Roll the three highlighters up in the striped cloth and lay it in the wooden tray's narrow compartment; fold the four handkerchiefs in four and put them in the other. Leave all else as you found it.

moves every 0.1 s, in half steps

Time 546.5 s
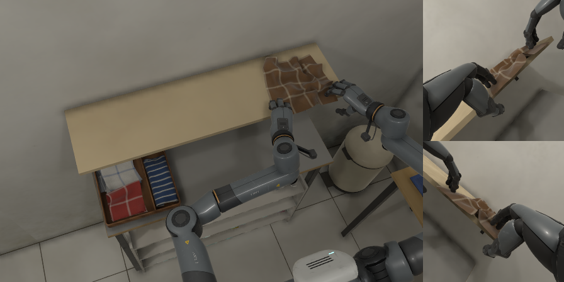C560 R611786454465582545450443566051t517513624i527581625m506581625r484580621e677749338 L564788438500582557499557418053t517487624i527419624m506417624r484419621e487787347

R496508501t500504500i500498500m500499500 L501502503511500500500t500501500
R500508500t500499500 Lt500498500i500502500m500501500
Rt500499500m500499500 Lt500490499i500506500m500503500
R503498499502502501500t500499500e497490497 Lt499500500i500501500
Re493484495 Li500499500
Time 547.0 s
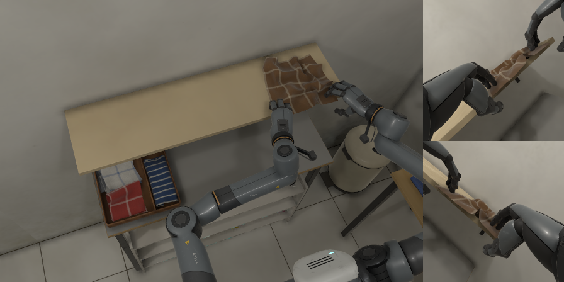C560 R611788454464581546451441565049t517514624i527580625m506579625r484580621e677749337 L564788438500580559499559420045t517483623i526423625m506420624r484420621e487788346

R501500498 Lt500505500
Re494488500 Lt500502500
L500500500i500499500
Re491482501
R500498500e487476500
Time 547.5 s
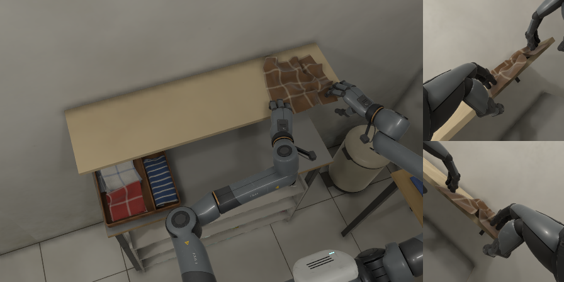C560 R611788454464581546451442565049t517514624i527580625m506579625r484580621e675745337 L564788438500580559499559420050t517486624i527420624m506420624r484420621e487788346

R503500499e483472500
Re479468499
R502498501e472460501
R499498502502500501500r500497500e471462503 L500500500502500501500t500499500r500502500
R499498502507500505500t500506500i500497500m500498500e493492502 L499500502508500501500t500493500i500503500m500502500
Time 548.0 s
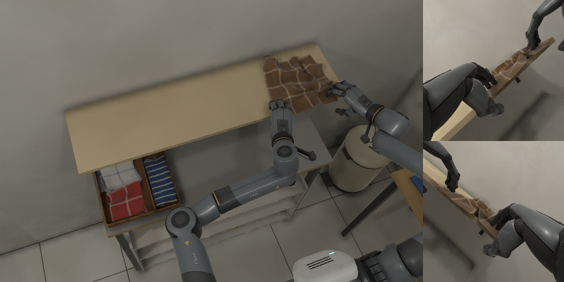C560 R611788454464581547451441564049t517514624i527580625m506579625r485579621e669736338 L564788438500580561499561420049t517486624i527420624m506420624r484420621e487788346

R497500503510500508500t500503500m500497500r500497500 L501502504513500500500t500497500m500503500r500503500
R496504505512500508500t500503500m500499500r500497500 L502504507515500499500t500496500m500501500r500503500
R498504506512500508500t500499500r500498500 L502504507515500499500t500501500i500501500r500502500e495506496
R497502503510500508500t500504500i500495500m500495500r500496500 L500502506515500499500i500501500m500501500r500504500
R497500503510502508500i500497500m500498500r500496500 L501500504513500500500t500495499i500503500m500502500r500505500
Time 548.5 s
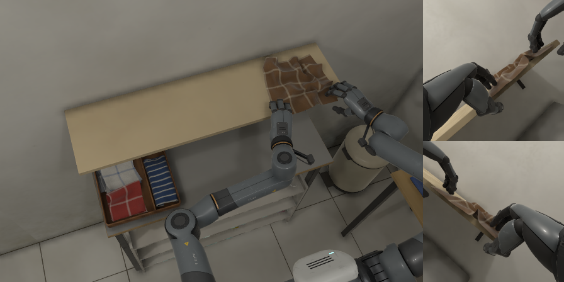C560 R610788456458572555456431557040t517519624i526575625m506575625r485574621e672741338 L564789440500570571499571430044t517483624i526423625m506422624r485425621e486790345

R497500503508502507500t500501500i500499500m500499500r500499500 L501502503511500500500t500497500m500503500r500503500
R499502502505500504500t500503500i500497500m500497500r500498500 L501502503t500496500i500504500m500505500r500502500
Rt500507499i500495499m500497500 L501502503502502501500t500496500m500502500
Rt500501500i500499500m500499500 L500500500502500501500t500501500i500500501
Rt500502500i500499500m500499500 Lt500498500i500501500m500501500
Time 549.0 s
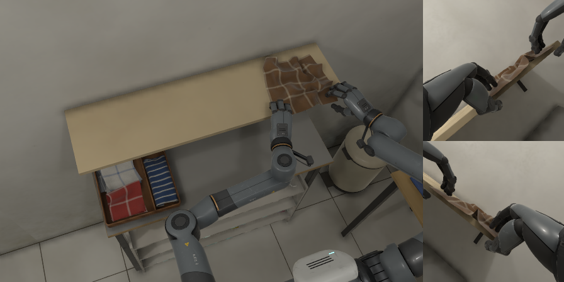C560 R609788456456569557458428555032t517524623i526571625m506573625r485572621e673743339 L564789440500567574499574433035t517478623i526427625m506426624r485428621e486792345

Rt500498500m500499500 Lt501492498i500505499m500503499
R499498502t500500499m500499500r500499500 L499498502t500501500i500502499m500499500r500501500
R496498505502500501500t500499500m500499500 L498498506t500497500i500504500m500501500
R495498509t500500501r500499500 L495496509498502499500t499502501i500500501m500502501r500502500
R497496509502500501500t500506500i500497500m500498500 L495494509t500497500i500501500m500501500
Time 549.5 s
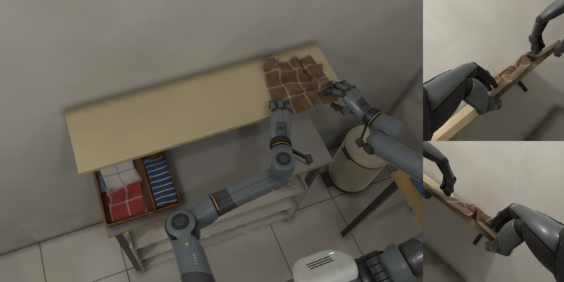C560 R609788458456568558459427554032t517523624i526571625m506571624r485571621e674745340 L563788442501568574499574432029t517475623i526431625m506428625r485429621e486791345

R497494508t500502500m500497500r500498500 L495494507498500499500t500501500
R497494503t500505499m500498500 L497494503498500499500t501500500i500501500m500501500r500502500
R500496500t500499500 L498494499498500499500t500495499i500504500m500503500r500503500
R501494498498500499500t500501500i500499500r500498500 L501496498498500499500t500498500i500502500
Rt500506499i500496499m500498499r500497500 L501496498498500499500t500497500i500503500m500505500r500504500
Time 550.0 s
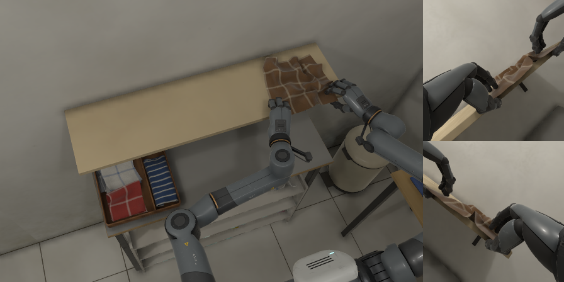C560 R608786458456569558458427555025t517526623i525567625m506569624r486568621e675747340 L563787442501569572499572431024t517473623i525434624m506431624r486432621e486790345

R501496498499500497500t500502500i500497500m500497500r500497500 L501494498496500499500t500499500i500501500m500501500r500505500
R501496498497500497500t500502500i500498500m500499500r500495500 L499496497496500501500t500494499i500504499m500501499
R501494498t500497501i500501501r500498500 L501496496t500493498i500505499m500501499r500504500
R501496498496500499500t500502500i500497500m500496500r500497500 L499496497497500501500t500500501i500502500m500503500r500501500
R501496498t500503500 L499496497t500500501i500501501m500503501
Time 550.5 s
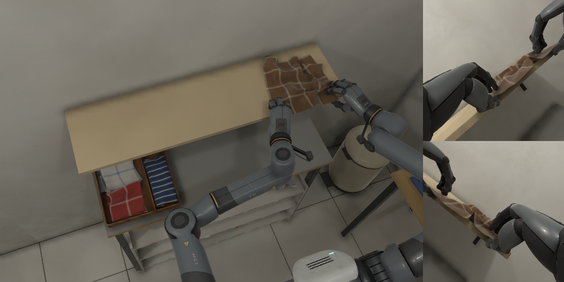C560 R609785458457571556457430557019t517529623i525564625m506566624r486563621e674745339 L563786442501571570499570429016t517469623i525438624m506434624r486438621e486789346

R501496498499500497500t500505500i500495500m500495500r500497500 L499496497498500499500i500502501m500503501r500501500
R501496498499500497500t500501500i500499500m500501500r500496500 L501496498496500499500t500498500m500504500r500502500
R501498498t500505499i500496499m500499500r500495500 L501496498t500498500i500501500m500501500r500505500
R501498498498500499500t500502500i500498500m500497500r500498500 Lt500501500i500501500m500501500r500502500
R501498498t500502500i500498500m500499500r500497500 L499498497497500501500t500497500i500503500m500505500r500503500
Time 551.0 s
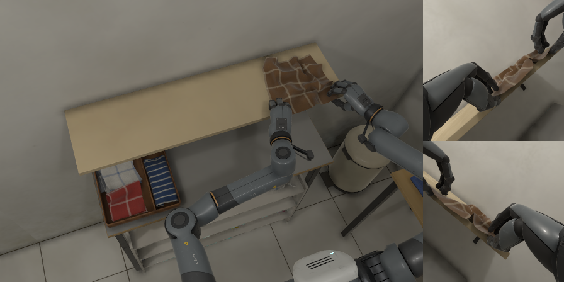C560 R609785457458572555456431558010t517534623i525559624m506562624r486558621e673743339 L563785441501573569499569427013t517468623i525440625m506437625r486441621e486789346

R501498496498500499500t500498500i500501500r500499500 L499498496t500496500m500505500
R501496496499500497500t500503500i500495500m500495500r500496500 L499498496498500499500i499506500m500505500r500505500
R501496498499500497500m500495500r501494500 L499498496498500499500t500496500i499506500m500505500r500505500
R501498498498500499500m500495500 Lt500496500i499506500m500505500r500505500
Rt500504500i499495500m500495500r501494499 Li499506499m500505500r500505500
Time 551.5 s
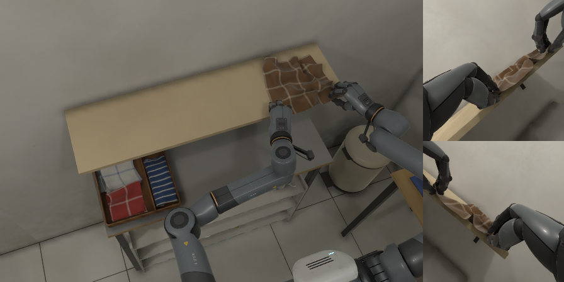C560 R610784457459574554455432559003t517537623i524555625m506557624r487552621e672741338 L563785440501574567499567426000t517463624i524447625m506446625r487447621e486788346

R501500498i500495500m500495500r500495499 L501500498498500499500t500496500i499506499m500505500r500505500
Rt500503500i499495499m500495500 Lt500495500m500506500r500505500
Rt500504500i499494499m500495500r500498500 Lt500494500
Rt500505500m500495500 Lt501491497i499506498m500504498
Rt500506500m500495500 L499500502t502482494i499511496m500507497
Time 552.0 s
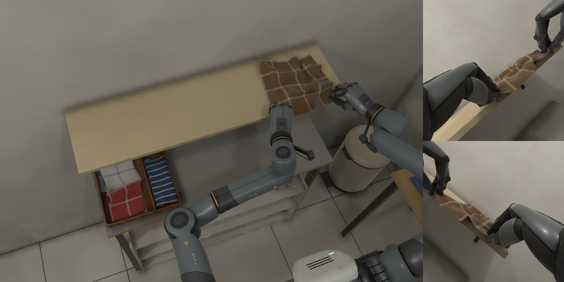C560 R610784456459574554455432559000t516538625i524552625m506551626r487548621e672741338 L563785440501574567499567426000t517463625i524449625m506449626r487452621e486788346

Rt501507498m500498499 Lt503475490i499516493m500508495
Rt502516494i499490496m500495497 Li499515494m500508496
Rt503523491i499486494m500492496
Rt503524491i499485494
Rm500492496
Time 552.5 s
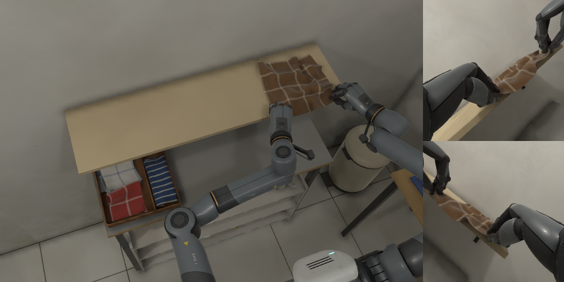C560 R610784456459574554455432559000t516539624i524550625m506550626r487548621e672741338 L563785440501574567499567426000t517463625i524449625m506450625r487453621e486788346

hold
hold
R501486496 L500488494502500501500
R503472492 L500474489504500501500e495484502
R502456488502500501500 L499456485504500501500e491478501
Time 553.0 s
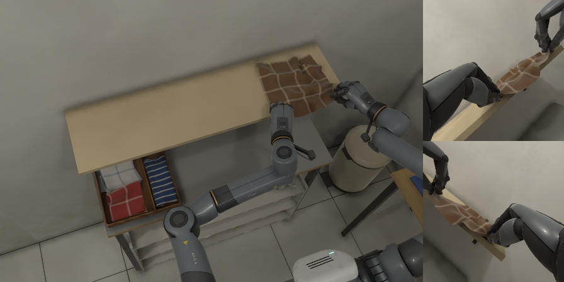C560 R610780455459574554455432559000t516539624i524550625m506550626r487548621e671738337 L563781439501573568499568427000t517463625i524449625m506451625r487453621e486787346

R503444484503500503500 L499444480504500501500e495476502
R503438484 L497440480504500499500e495476502
R501438485502498501500 L497440480504500499500
R498438487502498501500e492482474 L495440483
R498442487e504494476 L495440483502500501500
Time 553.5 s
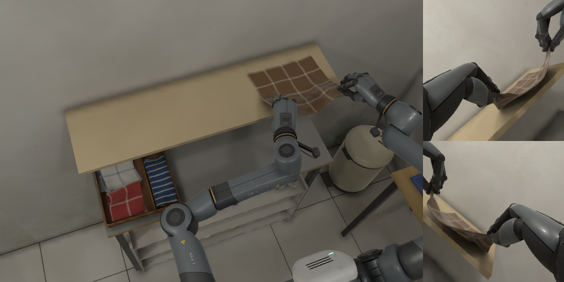C560 R611764451458572555456430557000t516539624i524550625m506550626r487548621e666728330 L562765434501571570499570429000t516463625i524449625m506451625r487453621e484780347

R499442485501500503500e504496476 L495438483
R497440484e501494479 L496438482502500501500
R495440485502498501500e499492480 L493440483
R495440485e495490483 L491440484
R495440485502498501500e493490485 L491440484
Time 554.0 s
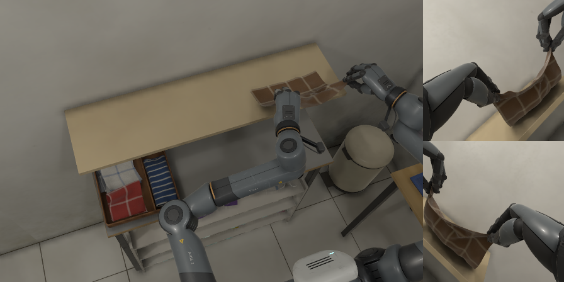C560 R610747447457571556456429556000t516539624i524550625m506550626r487548621e666726324 L560748430501570571499571430000t516463625i524449625m506451625r487453621e484772347

R494438487501498503500e492490487 L493440483502500501500
R495440485e491490488 L493440483
R493440485500498500500e491490488 L493438483
R493438485502498501500e491490490 L491440484
R495442485e493492491 L491442484503500499500
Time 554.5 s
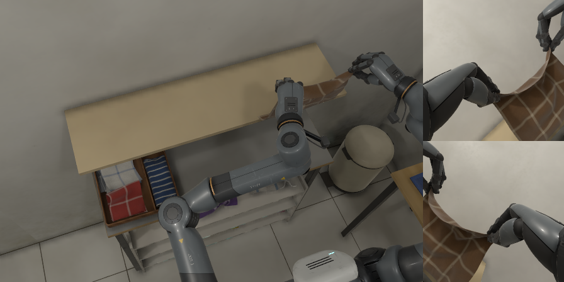C560 R608731443455570556456428554000t516539624i524550625m506550626r487548621e663723320 L558732425501570572499572430000t516463625i524449625m506451625r487453621e484764347

R496454488500498500500e495496496 L494452487
R496466492e498498499 L496466492
R499482497 L497482497
hold
hold
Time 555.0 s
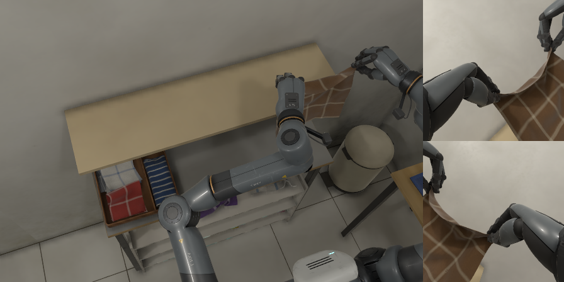C560 R607724442455570555456429554000t516539624i524550625m506550626r487548621e662722319 L557726424501569572499572431000t516463625i524449625m506451625r487453621e485760346

hold
hold
hold
hold
hold
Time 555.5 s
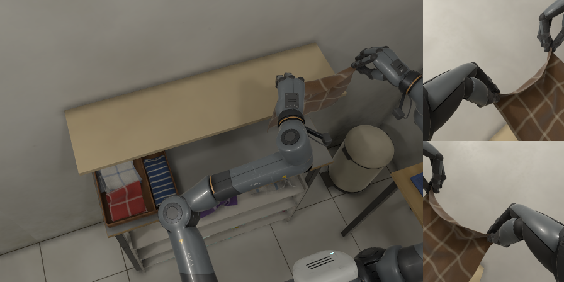C560 R607725442455570555456429554000t516539624i524550625m506550626r487548621e662722319 L557726424501569572499572431000t516463625i524449625m506451625r487453621e485760346

hold
hold
hold
hold
hold
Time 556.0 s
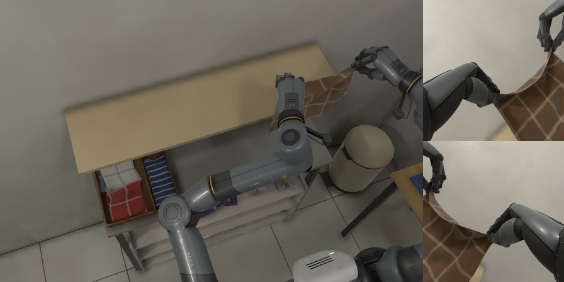C560 R607725442455570555456429554000t516539624i524550625m506550626r487548621e662722319 L557726424501569572499572431000t516463625i524449625m506451625r487453621e485760346

hold
hold
hold
hold
hold
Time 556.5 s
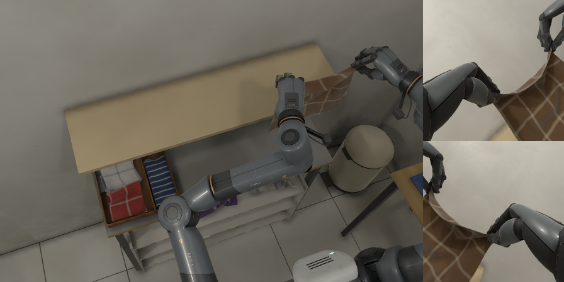C560 R607725442455570555456429554000t516539624i524550625m506550626r487548621e662722319 L557726424501569572499572431000t516463625i524449625m506451625r487453621e485760346

hold
R505514493501500503500e524522498 L503514492
R511530487505498504500e544542495 L507530486
R517548483508496507500e552556491 L512550483500498500500
R519564481508494507500e549560488 L515564482
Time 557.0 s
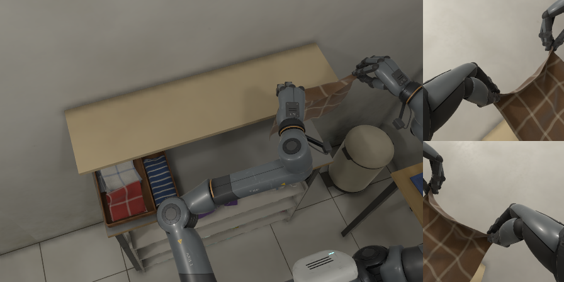C560 R610732439451566557458425550000t516539624i524550625m506550626r487548621e670730318 L559734420500569573500573431000t516463625i524449625m506451625r487453621e484763346

R515572482510494508500 L515570482500498500500
R514572486510496508500 L514570484
R513574488510496508500m500492496 L514572486500498500500
R515576488509496510500 L513572488502498501500
R516574491509496510500e508520494 L514572490502496501500e498530499
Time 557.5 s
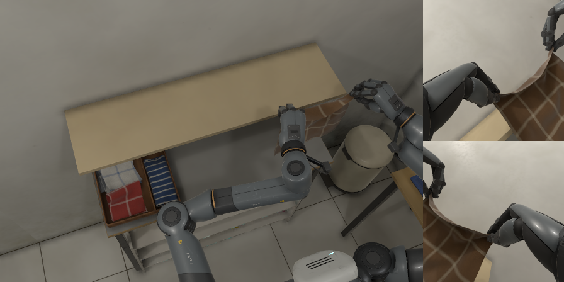C560 R614752436443555561463417541000t516539624i524550625m506550626r487548621e679745315 L563753416499568573501573432000t516463625i524449625m506451625r487453621e483774346

R518576492510496508500e505512498 L516574491e501528498
R517578493510496508500 L516574491500496500500e504530499
R515574495511496510500 L515574493
R516576497509496510500 L515574495499496502500
R516576497509494510500 L517574495499496502500
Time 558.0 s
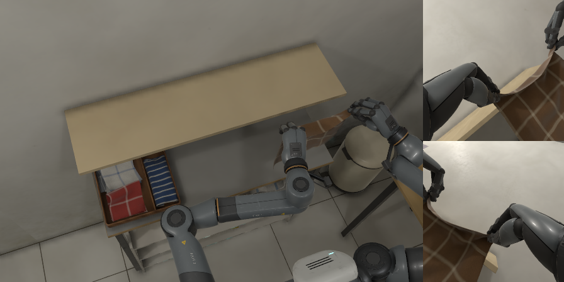C560 R619772434436543563470410531000t516539624i524549625m506550626r487548621e680748317 L567773414496568573503574432000t516463625i524449625m506451625r487453621e484783346

R516576497509494510500 L518574496500496500500e511526500
R519574500509496510500 L518572498500496500500
R519574507509494510500 L522572499502496501500
R519572511509494510500 L525570502502496501500
R523572519509494510500 L530568504503496499500e533524503
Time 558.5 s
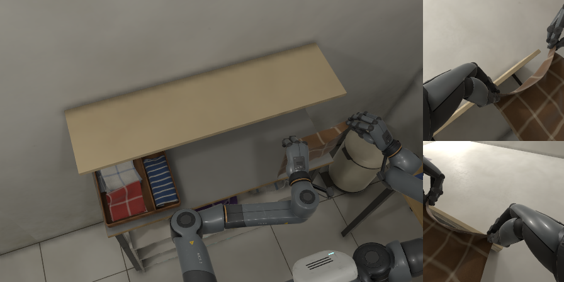C560 R624792436429531564477405521000t516539624i524549625m506550626r487548621e680751330 L573793414494567574505574433000t516463625i524449625m506451625r487453621e489791346

R524566528509494510500 L534564506503496499500e537522503
R519562536509494510500 L536560506504496501500e539518503
R514560543507494509500 L531558507504494501500
R495548549506492508500 L520544505502492501500
R474532555504490508500 L508532501500492500500
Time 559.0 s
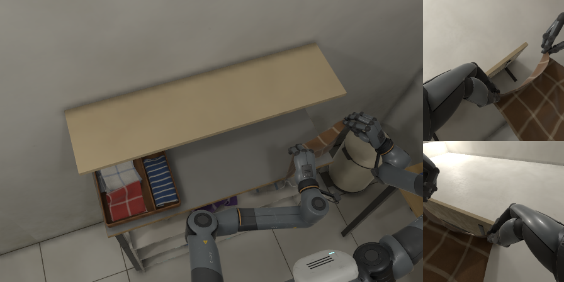C560 R626807447422520560485402512000t516539624i524549624m506550626r487548621e674763352 L581808416489565575509576436000t516463625i524449625m506451625r487453621e499797347

R459520555502490505500 L501520498500492500500
R451512555501492503500 L498512499500492500500
R446508551502492501500e459528549 L500508500500492500500
R443506548502492501500e454526552 L501506498500492500500
R440504544500492500500 L498506499500492500500
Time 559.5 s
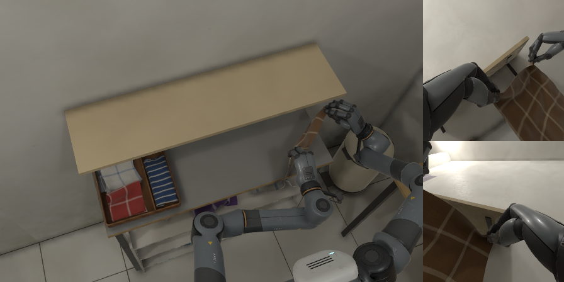C560 R612810462416517552486401509000t516539624i524549624m506550626r487548621e663773367 L581811416483565574514576437000t516463625i524449625m506451625r487453621e504799346

R435504539500492500500 L496504499500492500500
R434502532500492500500 L494502498500492500500
R431500526500492500500 L495500496500492500500
R429500519500492500500 L493500495500494500500
R428500512500492500500 L491502495500494500500
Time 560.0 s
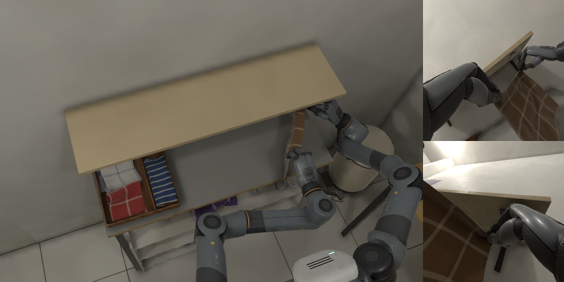C560 R593811469412517545485401508000t516539624i524549624m506550626r487548621e652780376 L579812415478565573518576438000t516463625i524449625m506451625r487453621e506800346

R427500508500494500500 L491502497500492500500
R426500505500496500500e465500520 L491500497500492500500
R425500501500496500500e465498520 L491498495500494500500t503476491
R425500497500494500500e469504515 L489500494500494500500
R426500493500494500500 L487500495500494500500
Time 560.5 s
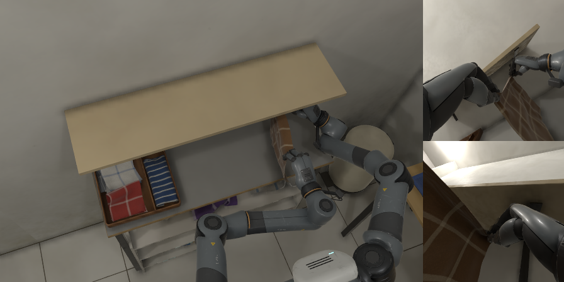C560 R572811469410517540485401507000t516539624i524549624m506550626r487548621e643781381 L576812414473565571523576439000t516462624i524449625m506451625r487453621e507801346

R429500490 L487500493500494500500
R442500490500498500500 L489498494500494500500
R460498492 L493498495
R480498497
hold
